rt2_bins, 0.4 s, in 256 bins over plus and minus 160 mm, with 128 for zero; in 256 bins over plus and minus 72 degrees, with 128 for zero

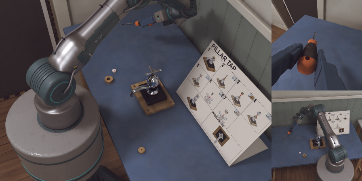R 552 386 1005, -46 62 -64, 89 35 -30, 32. Base. Camera 31 -766 2000, 23 60 -77, 93 -37 -1

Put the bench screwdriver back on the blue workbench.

0 143 176 61 162 118 126 255 128 128 128
